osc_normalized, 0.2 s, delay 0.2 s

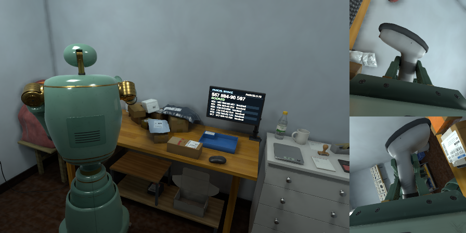R 568 -70 285, -27 91 -31, 8 -30 -95, 36. L 597 -41 277, 93 -32 16, -6 29 95, 39. Base. Camera -1238 -2 786, 85 -37 -37, -37 -93 6

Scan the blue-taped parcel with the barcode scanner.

[-0.002, 0.004, 0.005, 0.000, 0.000, 0.000, 0.52, 0.004, 0.004, -0.001, 0.000, 0.000, 0.000, 0.37, 0.000, 0.000, 0.000]
